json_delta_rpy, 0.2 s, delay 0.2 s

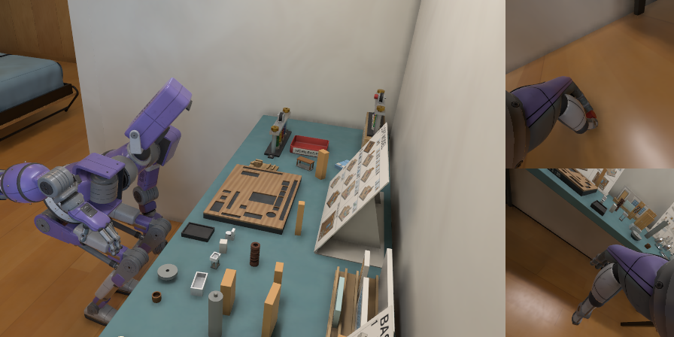R 292 -419 754, 0 0 -100, 100 0 0, 96, tips 15 -12 123, 21 106 124, 4 106 125, -13 107 122. L 190 289 18, 19 -12 -97, 7 -99 14, 6, tips 15 -32 124, 16 -62 125, 7 -44 66, -10 -41 58. Base. Camera 941 -1258 1552, -21 86 -47, 96 26 6

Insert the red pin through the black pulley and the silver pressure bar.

{"left": {"position": {"x": 0.0, "y": 0.0, "z": 5.0}, "grip": 0.00, "middle": {"middle_x": 0.0, "middle_y": -1.0, "middle_z": -1.7}, "ring": {"ring_x": 0.0, "ring_y": -1.0, "ring_z": -2.0}}}
